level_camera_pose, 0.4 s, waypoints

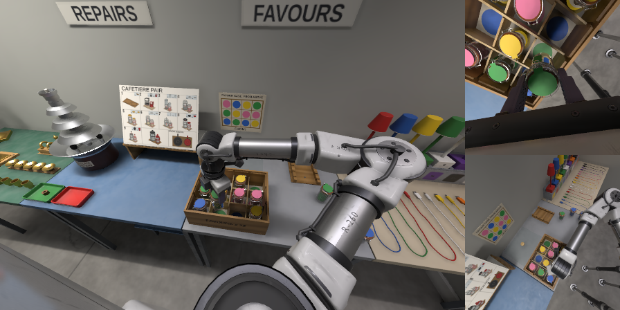R -55 481 318, 0 100 0, 59 0 -80, 49. Base. Camera 1412, 0 67 74, 100 0 0
R486620329500600500559500420049 B500500500

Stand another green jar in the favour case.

R486637329500600500559500420039
